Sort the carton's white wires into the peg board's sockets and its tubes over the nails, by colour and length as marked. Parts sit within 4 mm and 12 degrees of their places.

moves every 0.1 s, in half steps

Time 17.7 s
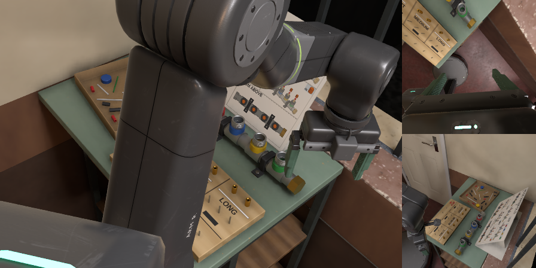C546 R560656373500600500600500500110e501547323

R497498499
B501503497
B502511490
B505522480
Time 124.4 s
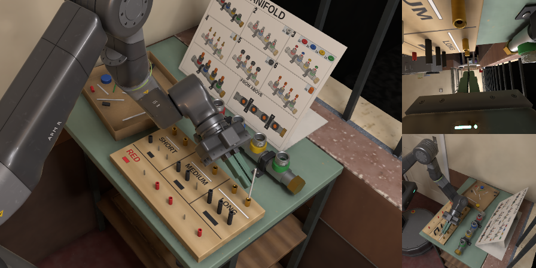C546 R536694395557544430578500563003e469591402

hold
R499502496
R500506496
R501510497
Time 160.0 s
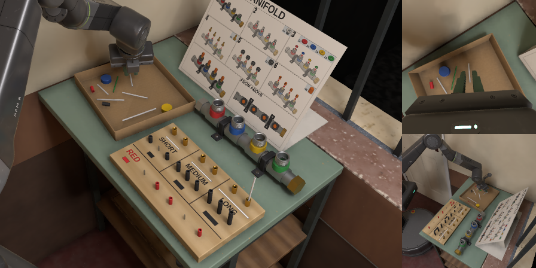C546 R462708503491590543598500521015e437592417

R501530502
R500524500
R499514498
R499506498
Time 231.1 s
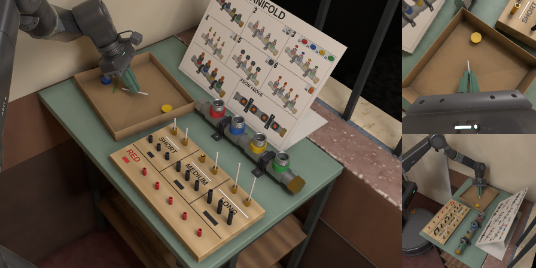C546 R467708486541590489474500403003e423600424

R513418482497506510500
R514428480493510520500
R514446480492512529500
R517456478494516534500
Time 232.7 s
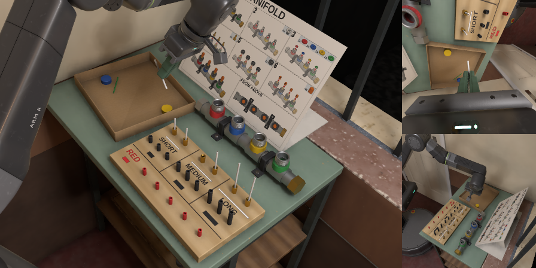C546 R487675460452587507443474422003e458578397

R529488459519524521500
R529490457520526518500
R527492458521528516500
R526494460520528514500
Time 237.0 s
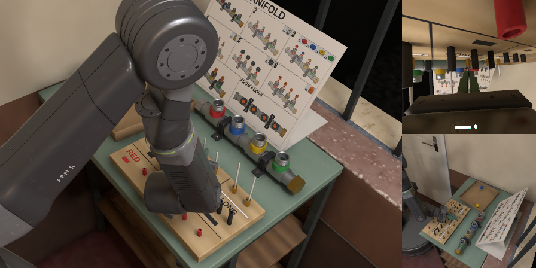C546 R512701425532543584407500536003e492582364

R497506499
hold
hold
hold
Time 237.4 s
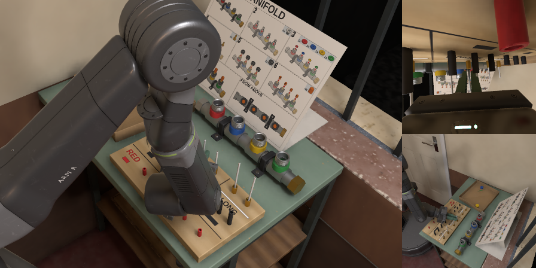C546 R512702425532543584407500536015e493583364

hold
R497494499
R497480497
R495462493
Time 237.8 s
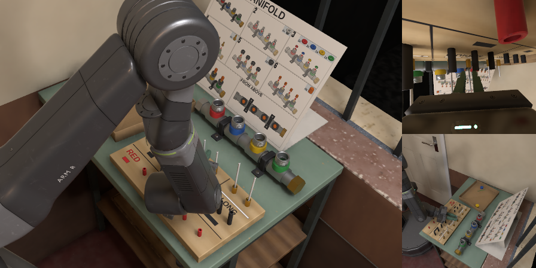C546 R512700424532543584407500536015e491581363

R499436492
R507416495
R517404504
R527402513
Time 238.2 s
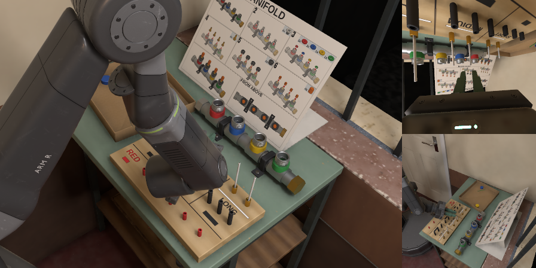C546 R513686423532543584407500536015e478567358

R536406523
R545412528
R550418535
R554422540
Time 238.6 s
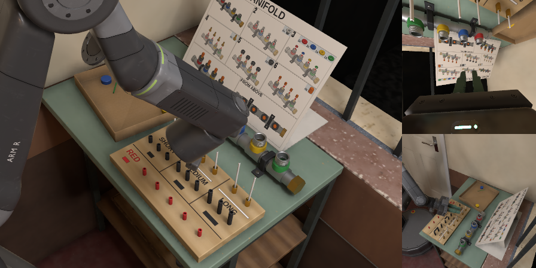C546 R524664430532543584407500536015e465557355

R556426541
R555430539500500500540
R544444530500500500540
R529460521500502500540
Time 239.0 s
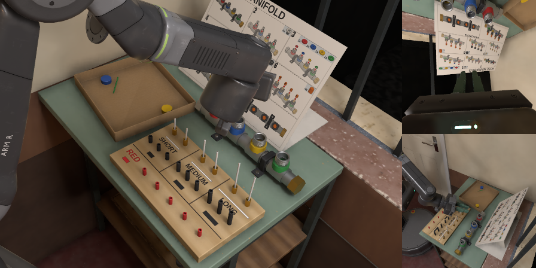C546 R536649438531544584406499535025e461555356

R514480510500502500535
R503492501
hold
hold
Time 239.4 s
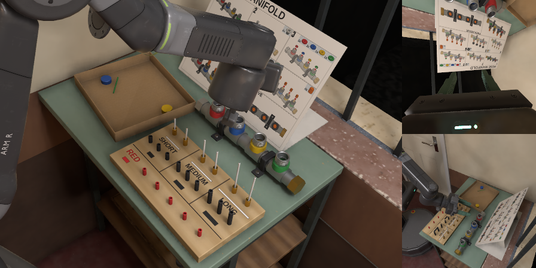C546 R538647440532544584407499536060e461555356

hold
hold
hold
hold
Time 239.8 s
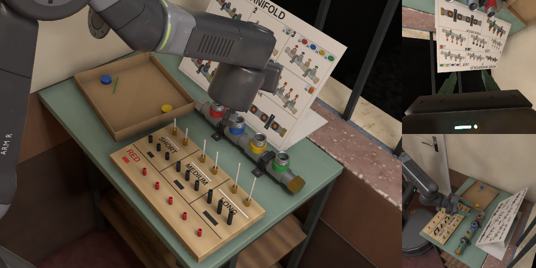C546 R538647440532544584407499536060e461555356

hold
hold
hold
hold
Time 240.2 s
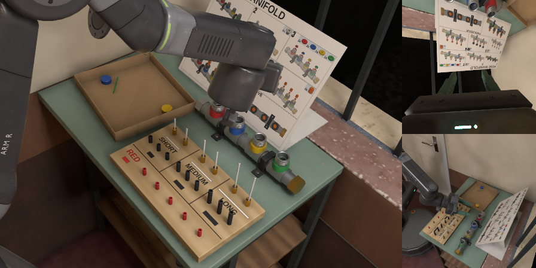C546 R538647440532544584407499536060e461555356

done
